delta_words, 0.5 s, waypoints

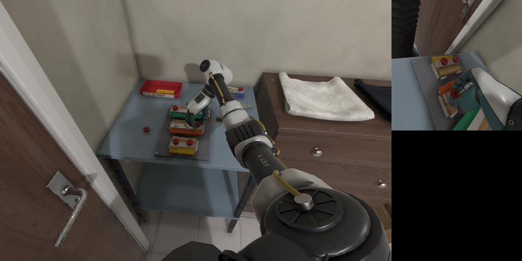R 17 553 581, 0 100 0, -88 0 -48, 18, tips 17 29 124, 23 63 126, 6 63 125, -10 42 56, -22 42 51. Base. Head -39 44. Camera 611, 1 72 70, 100 -2 0

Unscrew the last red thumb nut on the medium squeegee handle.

R down 2 cw 24 open 19t499492500i500511499m500509500r501497503l501497503 B500500500 E501500
